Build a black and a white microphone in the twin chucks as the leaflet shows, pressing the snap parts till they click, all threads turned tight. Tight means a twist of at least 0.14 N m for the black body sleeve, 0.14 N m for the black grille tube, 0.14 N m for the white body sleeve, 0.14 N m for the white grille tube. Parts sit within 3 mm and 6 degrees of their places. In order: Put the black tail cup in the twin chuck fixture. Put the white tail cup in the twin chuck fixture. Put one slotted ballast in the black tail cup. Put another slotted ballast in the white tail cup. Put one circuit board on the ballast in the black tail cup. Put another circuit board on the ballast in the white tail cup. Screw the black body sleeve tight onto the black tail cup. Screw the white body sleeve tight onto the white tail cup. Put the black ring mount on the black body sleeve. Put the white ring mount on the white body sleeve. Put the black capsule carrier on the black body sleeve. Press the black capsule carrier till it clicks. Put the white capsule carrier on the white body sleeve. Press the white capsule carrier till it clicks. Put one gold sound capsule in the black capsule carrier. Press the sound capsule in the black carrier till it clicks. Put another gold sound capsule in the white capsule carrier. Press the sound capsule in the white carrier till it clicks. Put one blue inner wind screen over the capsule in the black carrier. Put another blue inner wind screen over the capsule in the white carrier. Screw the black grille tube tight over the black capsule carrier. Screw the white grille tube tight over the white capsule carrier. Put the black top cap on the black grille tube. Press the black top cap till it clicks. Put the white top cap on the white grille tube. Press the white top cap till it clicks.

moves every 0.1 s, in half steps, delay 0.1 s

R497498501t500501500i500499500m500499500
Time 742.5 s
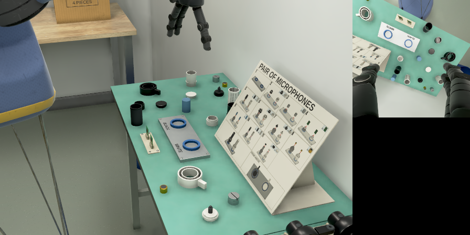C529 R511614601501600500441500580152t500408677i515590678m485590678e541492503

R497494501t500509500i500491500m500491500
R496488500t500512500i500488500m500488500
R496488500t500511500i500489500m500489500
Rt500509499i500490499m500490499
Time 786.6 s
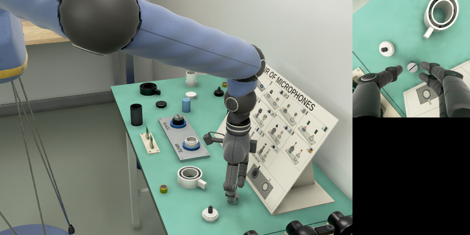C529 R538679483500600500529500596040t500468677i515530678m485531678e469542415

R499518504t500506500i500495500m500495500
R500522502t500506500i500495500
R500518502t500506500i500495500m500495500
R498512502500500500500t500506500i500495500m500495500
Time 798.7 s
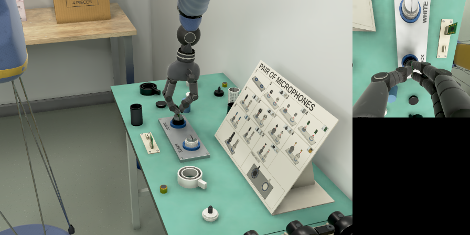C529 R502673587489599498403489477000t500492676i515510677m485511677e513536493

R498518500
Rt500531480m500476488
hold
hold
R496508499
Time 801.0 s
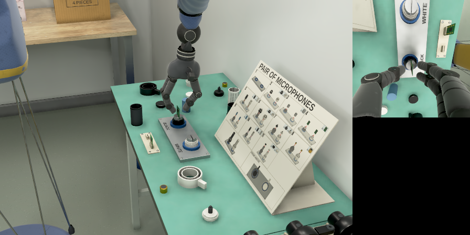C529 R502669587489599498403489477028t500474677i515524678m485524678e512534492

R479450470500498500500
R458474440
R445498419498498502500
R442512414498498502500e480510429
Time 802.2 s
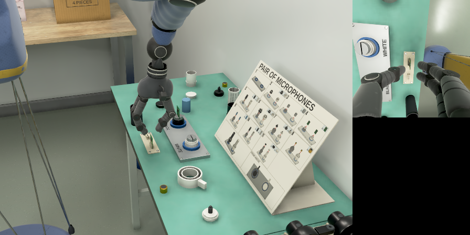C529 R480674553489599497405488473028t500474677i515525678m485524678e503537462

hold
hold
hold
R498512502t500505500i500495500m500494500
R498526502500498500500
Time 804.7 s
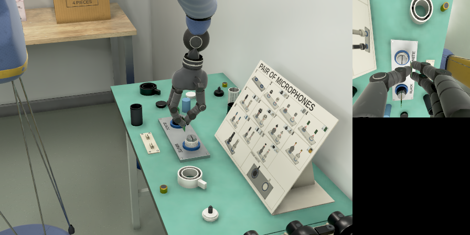C529 R509665551488599497405487472000t500490675i515509677m485508678e501529460

R520516502
R504512501
hold
hold
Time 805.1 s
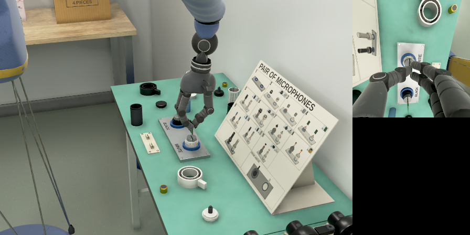C529 R512668551488599496405487472000t500490675i515509677m485508678e502530461

hold
hold
R500508500502502500500
R502516500504504499500
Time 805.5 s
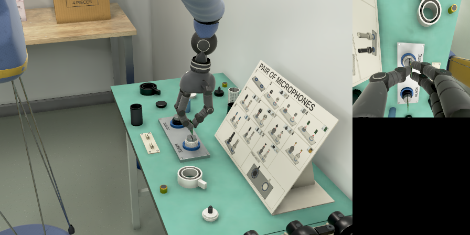C529 R512668551488599497405488473000t500490675i515509677m485508678e502531461

R500514500
R498506500
R496504501500500500500
R496504501
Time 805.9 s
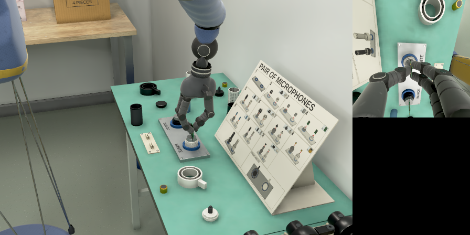C529 R513671551488599499404488474000t500490675i515509677m485508678e502533460

R498504502
R498504502
R498506502
R498508502
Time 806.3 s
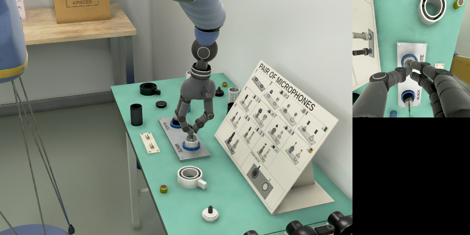C529 R513673551488599499404488474000t500490675i515509677m485508678e502534460

R498508502
R498512500
R498516500
R498520500
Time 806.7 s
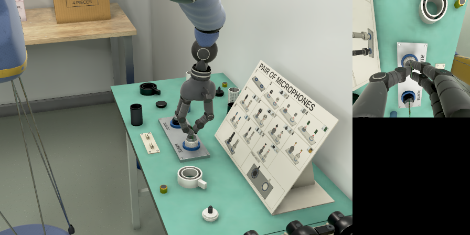C529 R513673551488599499404489474000t500490675i515509677m485508678e502535461

hold
hold
R496508499
R496502499
R496500499
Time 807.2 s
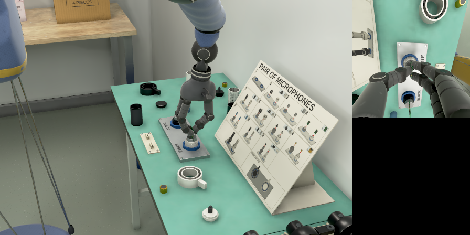C529 R513673551488599499404488474000t500491675i515509676m485508678e502535461

hold
hold
Rt500516492i500488495m500486494
Rt500501500i500499500m500499500
Rt500499500i500501500m500501500
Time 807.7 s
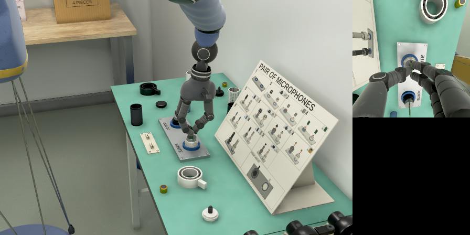C529 R513673551488599499404488474000t500489676i515510677m485509678e502535460

Rt500498500i500503500m500502500
Rt500497499i500503499m500503499
Rt500491500i500508500m500510499
Rt500480501i500517501m500521500
Rt500475501i500524501m500525500
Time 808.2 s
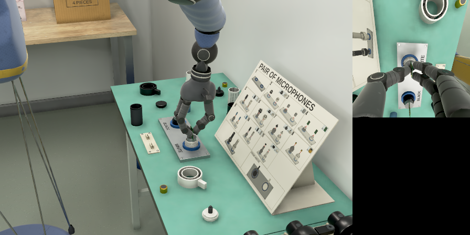C529 R513674551488599499404488474010t500483675i515516677m485515677e502535460

Rt500479501i500522501m500522501
Rm500513500
hold
Rt500498500
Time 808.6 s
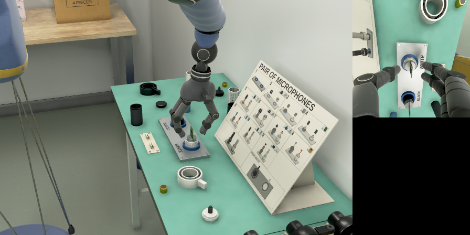C529 R513674551488599499404488474057t500460677i515539678m485539678e502535460

hold
hold
R498488502
R498472502e497484495
R499458508500494500500e499474504
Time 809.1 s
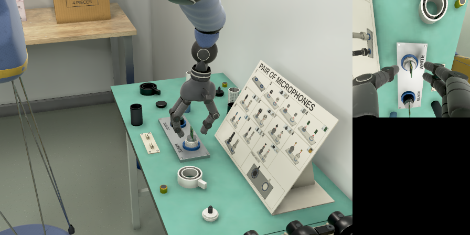C529 R513672551488599499404488474059t500458677i515540678m485541678e502533460

R500450522502482500500
R506462548504464499500
R512484577507444497500
R523498600507430497500e535488598
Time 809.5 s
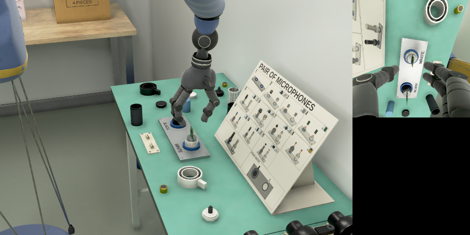C529 R514664558489599499411490455059t500458677i515540678m485541678e505528468

R532506603507426497500e534486606
R539506599507426495500
R547506592509426496500
R556506585509428496500
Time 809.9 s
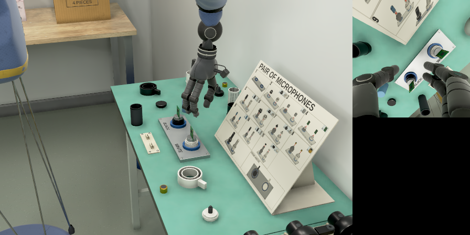C529 R522666580492600498449494414059t500458677i515540678m485541678e511526491

R565508579507426495500e514494594
R572506572505426495500e510490593
R575502560505428495500e506490582
R571502543507426493500e504510556
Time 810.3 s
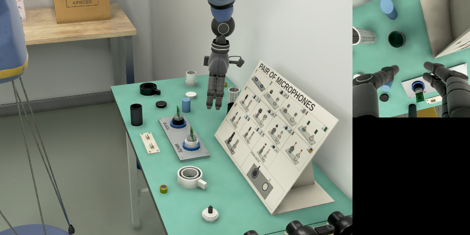C529 R538668597495600498503499400059t500458677i515540678m485541678e514523512

R564502530505426493500e503516531
R546506514505426495500e503526515
R527508507503426494500e503522507
R514510502503444494500
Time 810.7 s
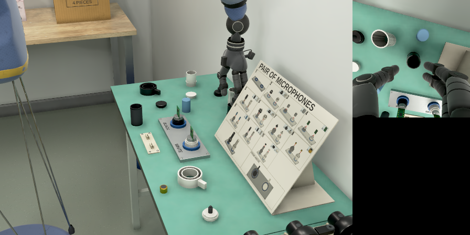C529 R551669602498600500557501418059t500458677i515540678m485541678e514526517

R504502503501474496500
hold
hold
hold
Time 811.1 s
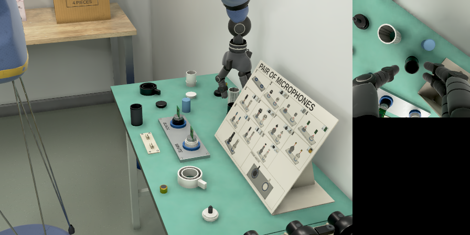C529 R552670603500600500571500430059t500458677i515540678m485541678e514526518

R496520499t500505500i500495500m500495500
R496540499
R496548501t500505500i500495500m500495500
R498542502t500505500i500495500m500495500
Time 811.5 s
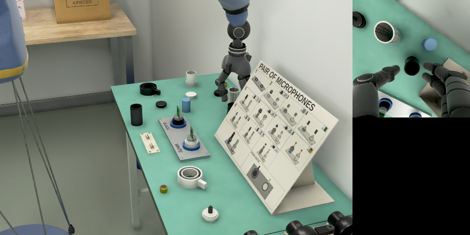C529 R552675603500600500571500429053t500462677i515537678m485538678e515529518

R496530501t500505500i500495500m500495500
R496516499t500505500i500495500m500495500
Rt500505500i500495500m500495500
R498498500t500505500i500495500m500495500
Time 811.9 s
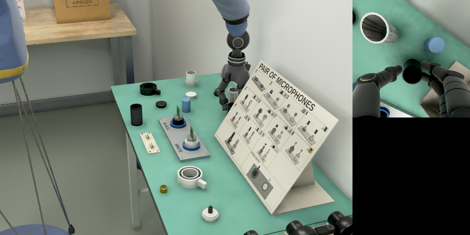C529 R552683603500600500571500429041t500468677i515531678m485532678e515534520

Rt500505500i500495500m500495500
Rt500500499i500501500m500495500
R498494502t500502500i500499500m500499500
R498486502500496500500t500505499i500496499m500498499
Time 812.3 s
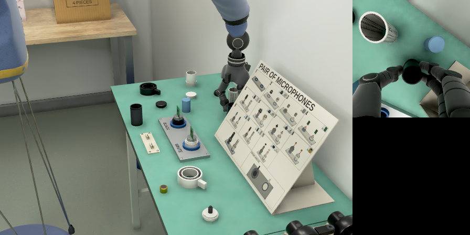C529 R552683603500600500571500429036t500470677i515529678m485528678e515534520

R494474499500492500500t500506499
R481464494500490500500
R463456489500488500500t500504499m500497499
R444452484500486500500
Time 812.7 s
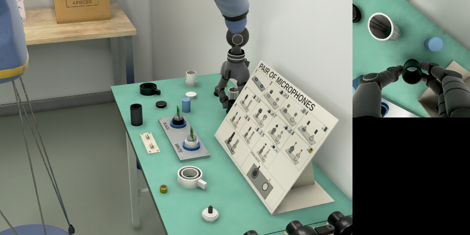C529 R549677602500600500575500434035t500471677i515529678m485528678e515528516

R427452479500486500500
R415454477500484502500t500505499
R407456473500484502500i500495499m500496499
R406458471500484502500e491464462
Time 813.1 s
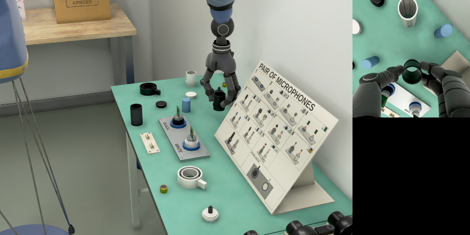C529 R533667597501600500582500443035t500471677i515529678m485528678e513520506

R404462470500484502500t500505498
R407466473498484502500
R413472474498484502500
R425480478500486502500
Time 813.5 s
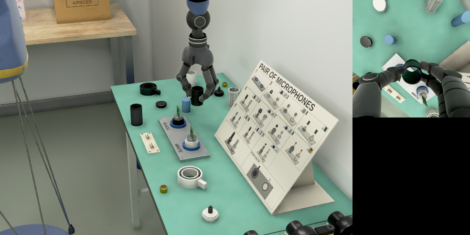C529 R513660591501600500588499453035t500471676i515529678m485528678e511513499

R438492483500488502500
R459504489500490502500
R477510494500492502500e503524492
R488508498500494502500e503524494
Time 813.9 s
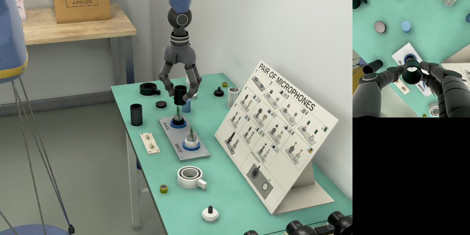C529 R502659587501600500592500461035t500471676i515529678m485528678e510514497

hold
hold
hold
R496506501500500498500
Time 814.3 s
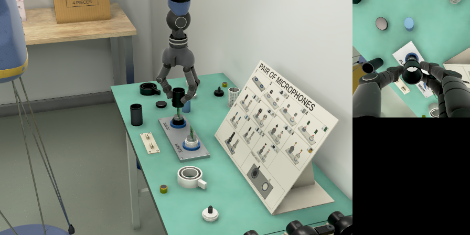C529 R501660587500600500593500463035t500471676i515529678m485528678e511515496

R496516501501500496500
R496528501
R498536500502500498500
R498536500e506550491
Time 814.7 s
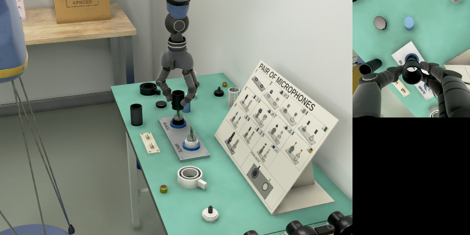C529 R501665587501600501593499463035t500471676i515529678m485528678e512520497

R498530500e505560485
R498520502e502544486
R496512499e501524496
Re500506500
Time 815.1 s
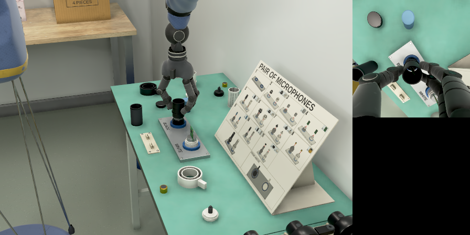C529 R501672587501600501593499463035t500471676i515529678m485528678e512528495

hold
hold
hold
R498500502
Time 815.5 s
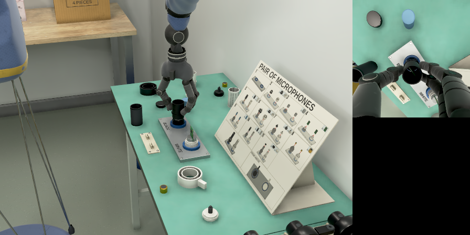C529 R501672587502600501593499463035t500471676i515529678m485528678e512528495

R496504501t500504499i500496499m500497499
R496506501
R498504502t500503500
R498502502i500497499
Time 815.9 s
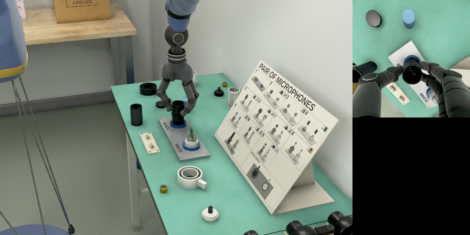C529 R501673587502600502593499463035t500471676i515529678m485528678e513529496

Rm500498500
R496500501
hold
R498500502
Rt500502499
hold
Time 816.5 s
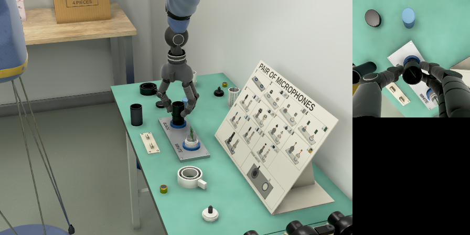C529 R501674587502600502593499463036t500471677i515529678m485529678e513529496

hold
Rt500501500i500498500m500498500
Rt500500501i500501500m500501500
Rt500499500i500502500m500502500
Rt500497500i500503500m500503500
Rt500496500i500504500m500504500
Rt500496500i500504500m500504500
Rt500496500i500502500m500502500
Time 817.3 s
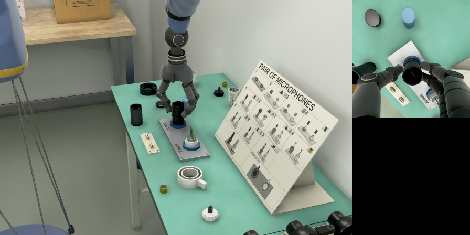C529 R501674587502600502593499463045t500466677i515534678m485533678e513529496

Rt500498500
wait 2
R498504502498498500500
R498516502498496502500
R498524502498494502500
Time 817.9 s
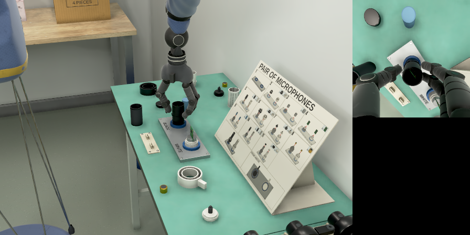C529 R501676587501600501593499464046t500465677i515534678m485534678e513530497

R500526500500492502500
R500518500500494502500
R498508500
hold
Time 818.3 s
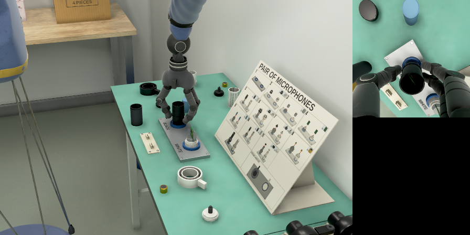C529 R501681587499600500595501468046t500465677i515534678m485534678e513533498

hold
R498496502
Rt500506500i500495500m500495500
hold
Rt500506500i500495500m500495500
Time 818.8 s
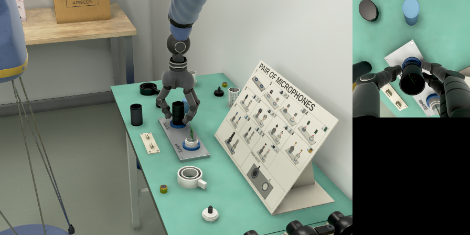C529 R501680587500600500595500468042t500468677i515532678m485532678e513533498

Rt500506500i500495500m500495500
Rt500501500i500495500m500499500
Rt500502499i500499499m500498499
Rt500505498i500497499m500496499
Rt500509497i500495498m500494498
Rt500508498i500496499m500495499
hold
R498496502500514500500i500496499
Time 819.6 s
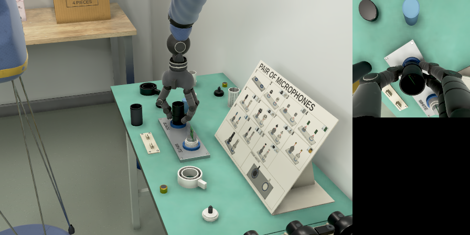C529 R501681587500600500595500468034t500471677i515528678m485528678e513533498

R498498502500542500500
R498498502498568500500
R500498502498586500500
R500498502498594500500t500508498i500495499m500494499e499526486
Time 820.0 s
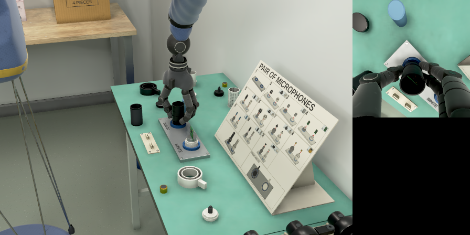C529 R501681587500600500576500435034t500472677i515528678m485529678e513537496

R500498502498596498500t500509497i500494498m500493498
R500500502498596498500
R500498500500594500500e499522486
R500498500500594500500i500494499
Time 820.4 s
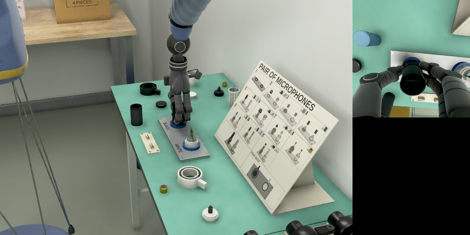C529 R502681587500600500514500401034t500472676i515528678m485528678e513542493

R500500500500594500500
R498498500498594500500e498524489
R498498500498594500500
R498498500498594500500
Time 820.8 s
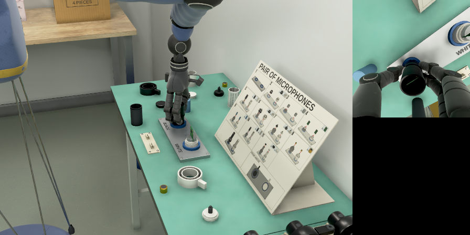C529 R502681587500600500446500416034t500472676i515528678m485528678e512547491

R498498500500596500500e496522489
R498498500500596500500
R498498500498596500500
R498498500498594500500e496524487
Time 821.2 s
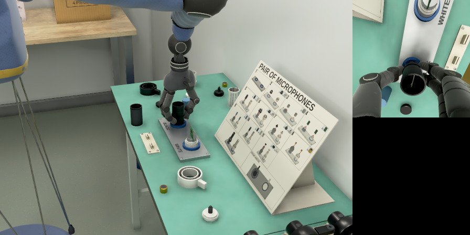C529 R502681587500600500403500474034t500472676i515528678m485528678e512552489

R498498500500594500500
R496498499500596500500e496516489
R496498499498596500500
R496498499498596500500
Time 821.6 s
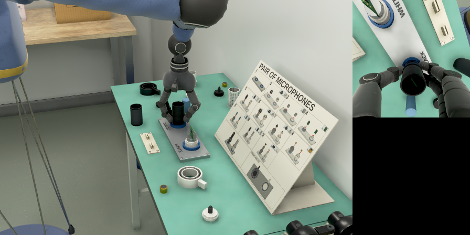C529 R502681586500600500410500545034t500472676i515528678m485528678e511555487

R496498499500594500500
R496498501500594500500e496518491
R496498501498596500500
R496498501498596500500
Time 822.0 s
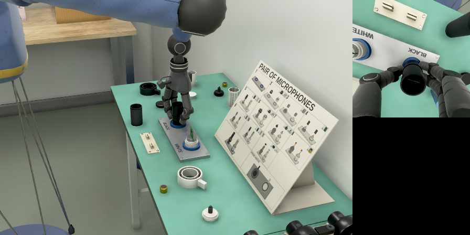C529 R502681586500600500463500593034t500472676i515528678m485528678e510560485

R498498502500594500500e495518493
R498498502500594500500
R498498502498594500500
R498498502498592500500e498512500
